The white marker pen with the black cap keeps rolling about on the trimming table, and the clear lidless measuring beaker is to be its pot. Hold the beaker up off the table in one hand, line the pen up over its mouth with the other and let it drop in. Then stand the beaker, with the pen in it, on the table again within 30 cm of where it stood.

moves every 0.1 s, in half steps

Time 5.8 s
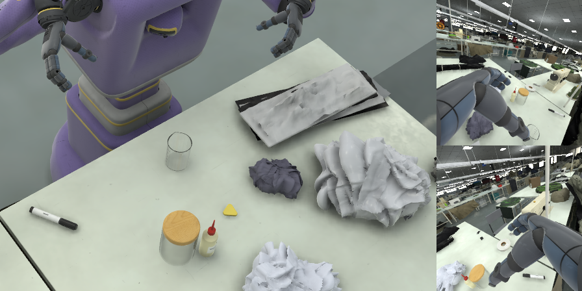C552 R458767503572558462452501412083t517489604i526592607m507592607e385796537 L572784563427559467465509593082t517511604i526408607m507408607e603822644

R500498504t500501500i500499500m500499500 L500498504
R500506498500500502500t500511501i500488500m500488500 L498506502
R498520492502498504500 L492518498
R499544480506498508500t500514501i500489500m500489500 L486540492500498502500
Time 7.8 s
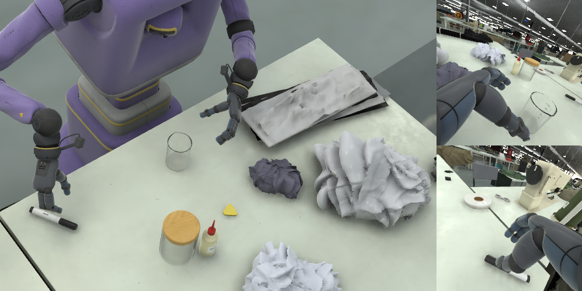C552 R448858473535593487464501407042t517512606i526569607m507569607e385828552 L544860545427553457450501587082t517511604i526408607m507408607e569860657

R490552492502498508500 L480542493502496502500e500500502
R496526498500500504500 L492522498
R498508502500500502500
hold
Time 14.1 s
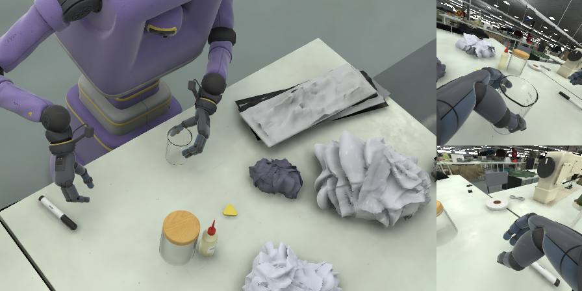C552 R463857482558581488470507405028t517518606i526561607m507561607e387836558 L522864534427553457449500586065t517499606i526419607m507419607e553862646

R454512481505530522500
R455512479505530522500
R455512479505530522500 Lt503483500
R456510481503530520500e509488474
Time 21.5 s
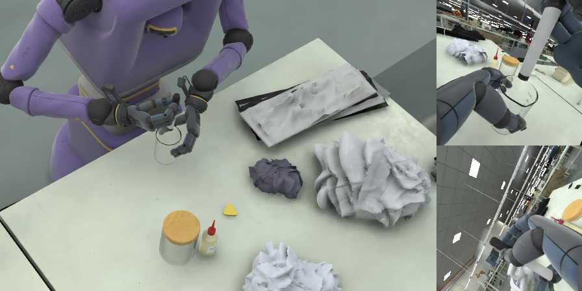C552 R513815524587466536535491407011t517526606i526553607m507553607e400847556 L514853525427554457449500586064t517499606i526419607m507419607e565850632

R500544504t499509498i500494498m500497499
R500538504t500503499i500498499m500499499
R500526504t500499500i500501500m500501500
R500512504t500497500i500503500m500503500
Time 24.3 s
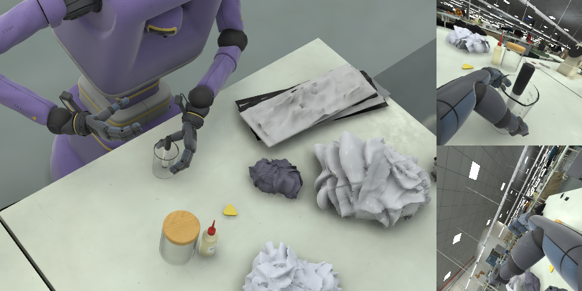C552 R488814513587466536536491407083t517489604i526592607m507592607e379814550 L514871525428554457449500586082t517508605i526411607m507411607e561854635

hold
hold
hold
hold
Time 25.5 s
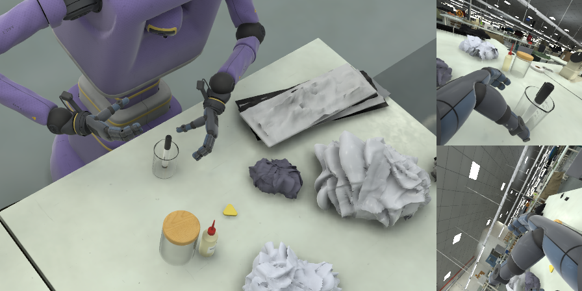C552 R488814513587466536536491407083t517489604i526592607m507592607e379814550 L531862535428554457449500586082t517511604i526408607m507408607e575852644

L553442535
L549444533
L537454527
L526468519
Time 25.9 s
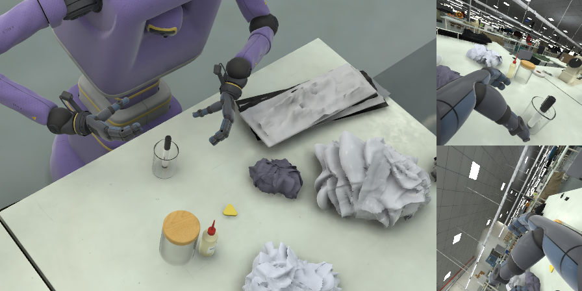C552 R488814514587466536536491407083t517489604i526592607m507592607e379814550 L540852540427553457449500586082t517511604i526408607m507408607e586847649

L512484510
hold
hold
L500498502
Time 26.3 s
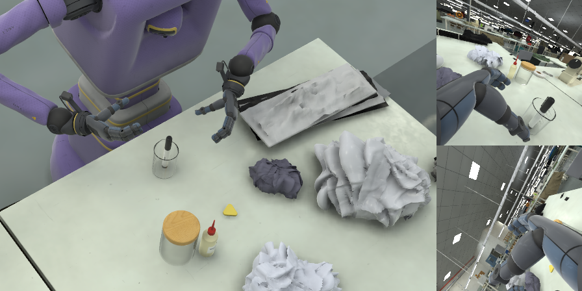C552 R488814513587466536536491407083t517489604i526592607m507592607e379814550 L541851541427553457449500586082t517511604i526408607m507408607e587846650

hold
hold
hold
hold
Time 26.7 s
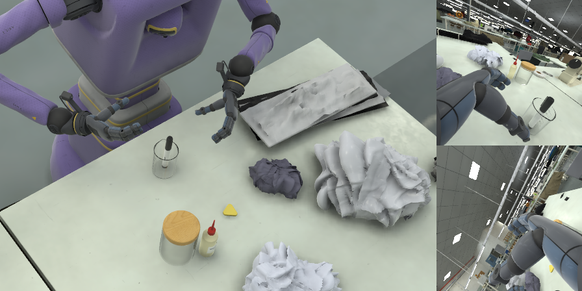C552 R488814513587466536536491407083t517489604i526592607m507592607e379814550 L541851541427553457449500586082t517511604i526408607m507408607e587846650

hold
hold
hold
hold
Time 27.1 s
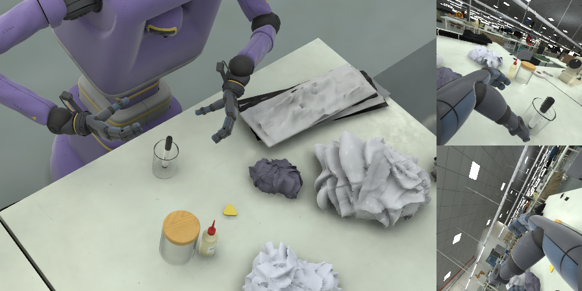C552 R488814513587466536536491407083t517489604i526592607m507592607e379814550 L541851541427553457449500586082t517511604i526408607m507408607e587846650

hold
hold
hold
hold
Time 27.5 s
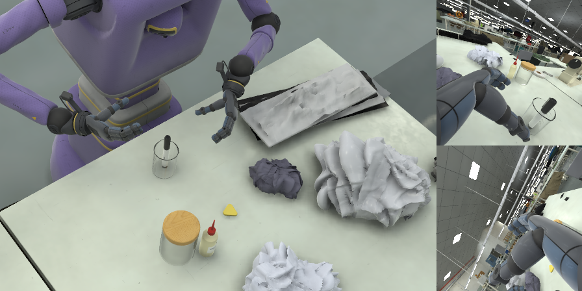C552 R488814513587466536536491407083t517489604i526592607m507592607e379814550 L541851541427553457449500586082t517511604i526408607m507408607e587846650

hold
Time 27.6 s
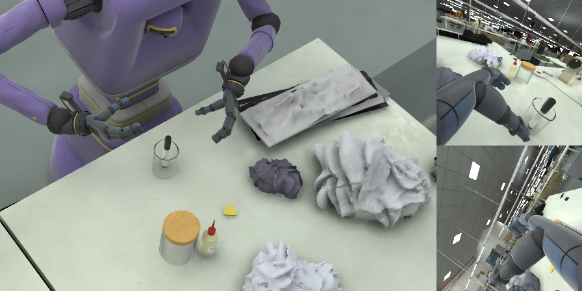C552 R488814513587466536536491407083t517489604i526592607m507592607e379814550 L541851541427553457449500586082t517511604i526408607m507408607e587846650

hold
hold
hold
hold
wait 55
done
